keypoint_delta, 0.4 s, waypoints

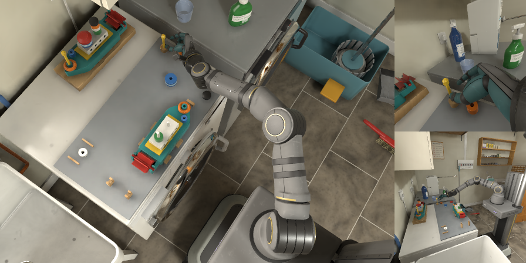R -35 1183 698, -75 56 36, 43 0 90, 13, tips 13 21 104, 13 57 105, 5 36 62. Base. Camera 1264, 4 95 31, 100 -5 0

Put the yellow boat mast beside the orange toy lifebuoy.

R479514509505500510497500493t500507500i500494500m500500500
